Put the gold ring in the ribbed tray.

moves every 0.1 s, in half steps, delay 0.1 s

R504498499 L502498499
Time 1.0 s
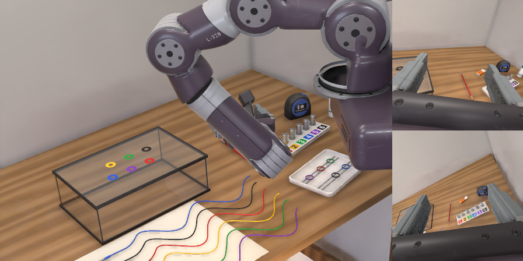C528 R602617608432537563573536558094e647537536 L510658560476508597597506524094e485598511

hold
R502498499e499500498 Le516488496
hold
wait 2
L501498497
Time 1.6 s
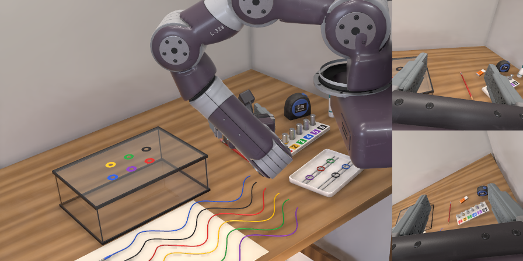C528 R602617608432537563573536558094e647538536 L510658560476508597597506524094e487597511

hold
hold
L508502510491506505460
L512510521482510509460
L515518533472516515460
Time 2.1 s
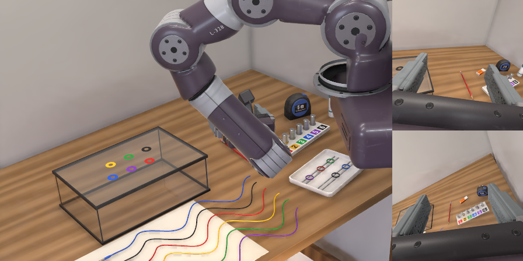C528 R602617608432537563573536558094e647537536 L510659562478511597597509521094e487594514

L520522541463522521500
L526526550456528526500e631388546
Re500502500 L527528554453528529464
L535528557445530536500
L532526556446528538500
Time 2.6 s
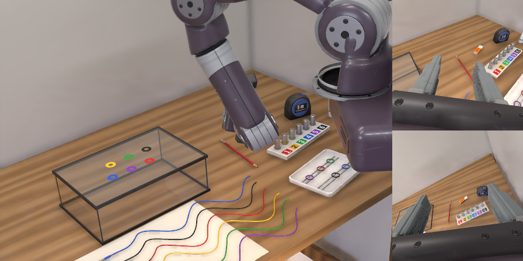C528 R601617608432537563573536558094e647538535 L515666573491537593596529497039e503579527

L527532554447526535500
L524532557448524537500
L530534561448520537500
L535534564447514534500
L543536567447510525500
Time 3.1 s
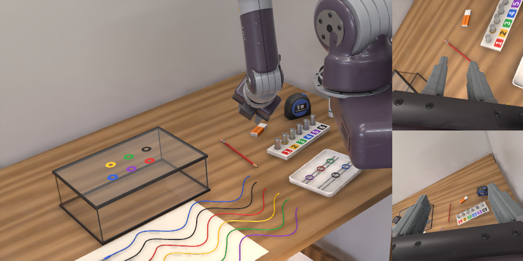C528 R601617608432537563573536558094e647538536 L522675589491573568576549457034e527564548

L548538567449506513500
L545536555461502498500
L540532542475500484500
L528530534480500482500
L523528532484500481500
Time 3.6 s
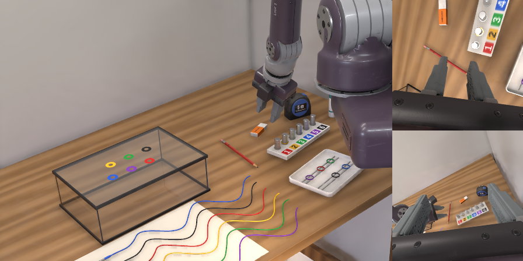C528 R602617608432537563573536558094e647537535 L533685605489592536570534437034e544566562

L526528529491502476500
L529524525497502469500
L536522527501504465500
Re501500504 L526524524503504469500e488574479
L521526522506502470500
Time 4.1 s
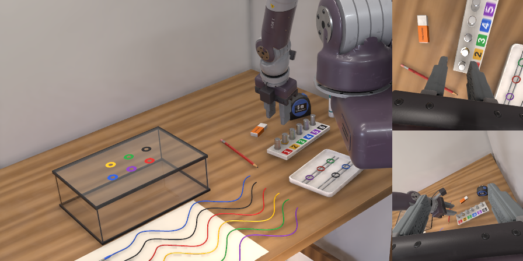C528 R602617608432537563573536558094e647537535 L540693613510596528574512433034e543581558

L517518515505502474500
L510510509506502483500
L505506502505500492500
hold
hold
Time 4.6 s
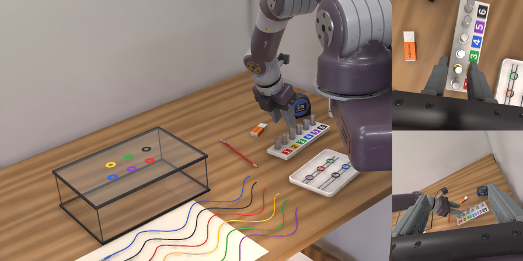C528 R602617608432537563573536558094e647537536 L545698617528591530573500432034e541593555

hold
L499498498
hold
hold
L500496496
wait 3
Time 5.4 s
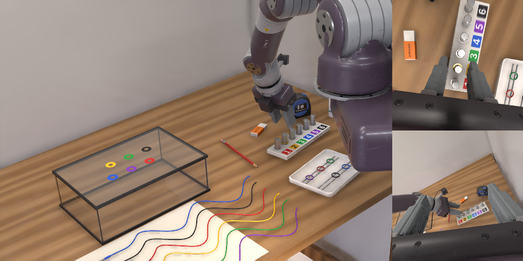C528 R602617608432537563573536558094e647537536 L544697617528591531574500432034e541593555

L505514496500502500500
L510530494
L509536495500502500500
L505534496
L501530497
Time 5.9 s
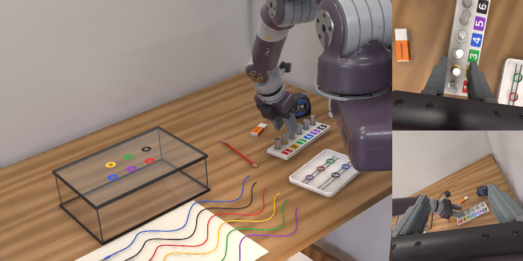C528 R602617608432537563573536558094e647537536 L546704616528591530573500431034e541597555

L501524497
L501516497
L501512497
L502508499
L502506499
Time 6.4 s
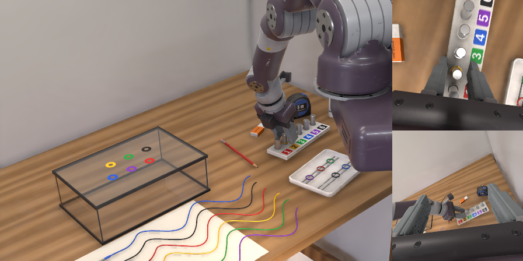C528 R602617608432537563573536558094e647537536 L546710616529591530573500431034e541603556

hold
hold
hold
L499498498500500500497
hold
L501498497500500500497
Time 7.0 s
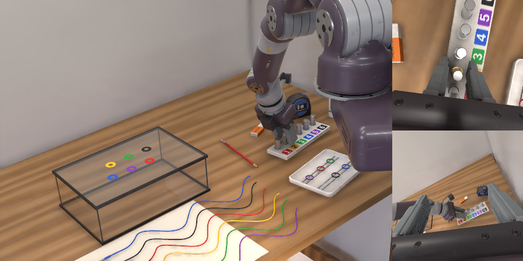C528 R602617608432537563573536558094e647537536 L546710616528591530573500431031e541604556

hold
L501498497500500500497
hold
L501498497500500500497
hold
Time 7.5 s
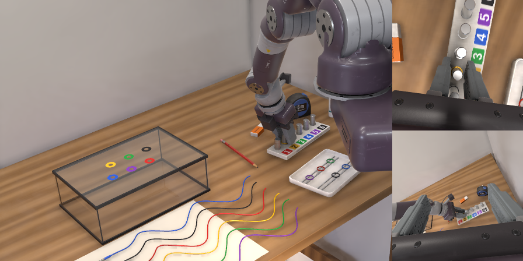C528 R602617608432537563573536558094e647537536 L546710616529591530573500431022e541604556

L502496499500500500497
hold
L501498497500500500497
hold
L499496498
L500492500
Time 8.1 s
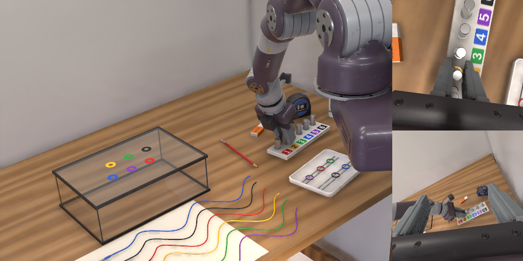C528 R602617608432537563573536558094e647537536 L546710616529591530573500431019e541604556

L502490499
L501486497
L501480497
L501476497
L501474497
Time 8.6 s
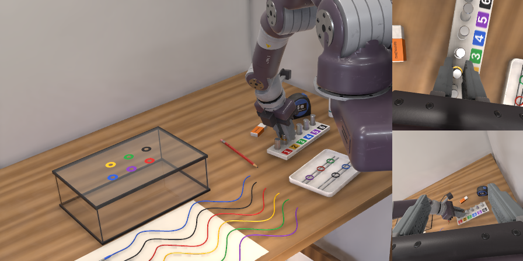C528 R602617608432537563573536558094e647537536 L546707616529591530573500431019e541602556

L502470499
L502468499
L501468497
L499474498
hold
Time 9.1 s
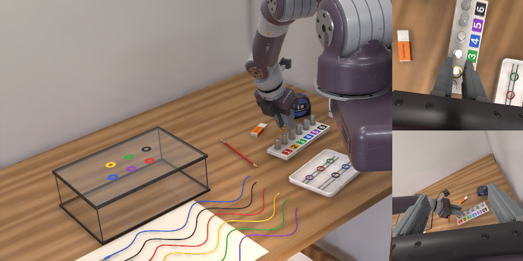C528 R602617608432537563573536558094e647537536 L546699616528591530573500431019e541595555

hold
hold
hold
L508492482
L516488464e511484474
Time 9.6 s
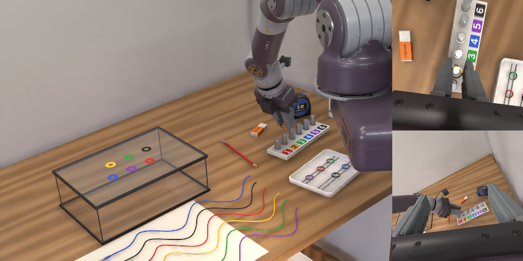C528 R602617608432537563573536558094e647537536 L546699616529591530573500431019e541593555

L523486444
L529488426499500503500
Re500502500 L535494413e521464460
L538498404498498501500
L539508401498498501500
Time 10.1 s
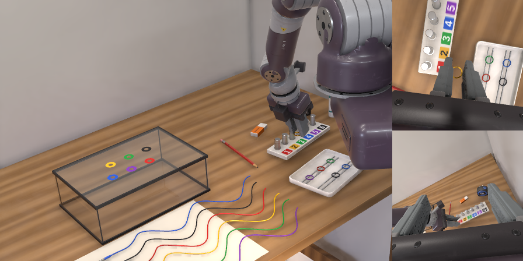C528 R602617608432537563573536558094e647537536 L553696598527591530573501432019e545586546

L540520403496498501500
L534526412
L530526422
L525524437498500501500
L519522450
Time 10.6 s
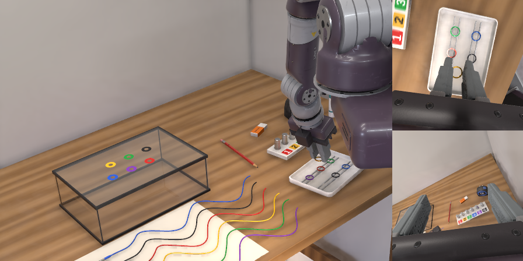C528 R602617608432537563573536558094e647537536 L562702576526592529574500433019e549581541

L512514465498500501500
L508508476
L504504488
hold
hold
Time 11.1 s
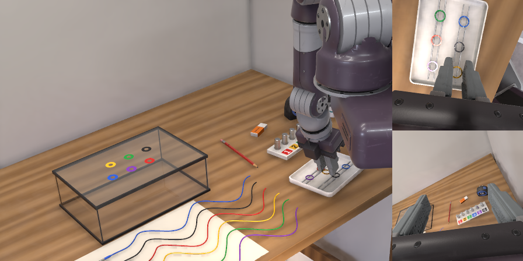C528 R602617608432537563573536558094e647537536 L564705569525593528574500433019e551583542

L501498497
hold
hold
L499512498e497512514
L497524497501502502500e496522523
L497526497
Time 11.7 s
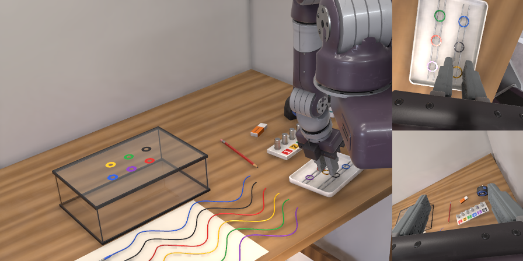C528 R602617608432537563573536558094e647538536 L564707569526593528574500433019e550585545

L499520498
L501514497
L501512497e499512513
L500508500
L500506500
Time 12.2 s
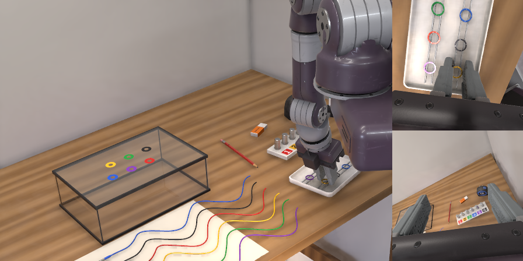C528 R602617608432537563573536558094e647538535 L564712569525593527574500432019e550589546

hold
L501502497e498504511
hold
hold
hold
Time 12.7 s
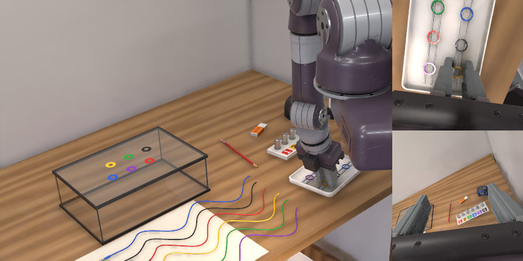C528 R602617608432537563573536558094e647538535 L564713569525593528574500432019e549590549

L499500498500500500515
hold
hold
L502498499
hold
hold
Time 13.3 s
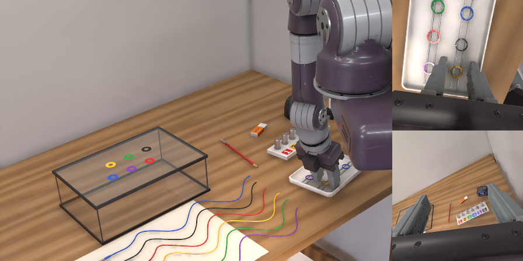C528 R602617608432537563573536558094e647538535 L564713569525593527574500432034e549590549

L499486498
L499466496
L495440491
L487416484
L481404478
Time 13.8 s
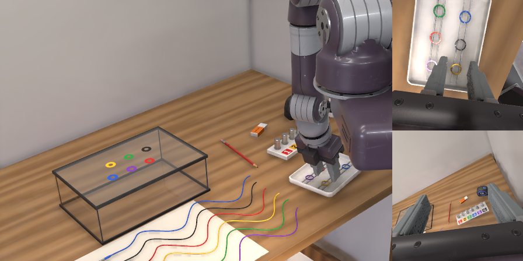C528 R602617608432537563573536558094e647538535 L563706568525593528574500432034e549584547

L478404470
L478412472
Re499500498 L482428477e479428485
L487446484
L491462488
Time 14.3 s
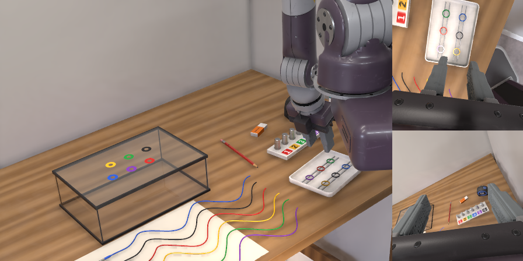C528 R602617608432537563573536558094e647538535 L558683562525593528574501433034e544560540

L495478491
L498490494
hold
hold
hold
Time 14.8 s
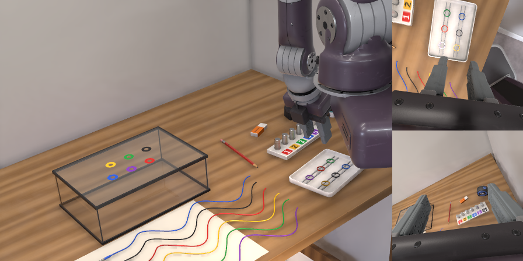C528 R602617608432537563573536558094e647538535 L556678560525593528574500432034e543555539

hold
hold
hold
hold
hold
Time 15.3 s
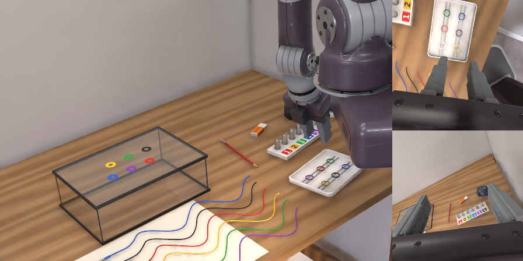C528 R602617608432537563573536558094e647538535 L556678560525593527574500432034e543555539

hold
hold
hold
hold
hold
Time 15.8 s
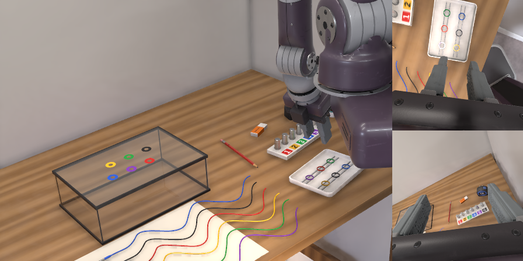C528 R602617608432537563573536558094e647538535 L556678560525593527574500432034e543555539

done
